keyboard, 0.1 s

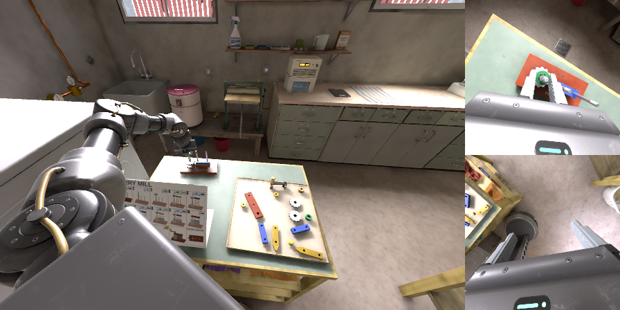R 612 344 -25, 0 100 0, 82 0 -57, 110. L -261 618 715, -10 88 46, 97 0 22, 25. Base. Head 35 41. Camera 1546, 0 66 75, 100 0 0

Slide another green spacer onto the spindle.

L> f8 x25
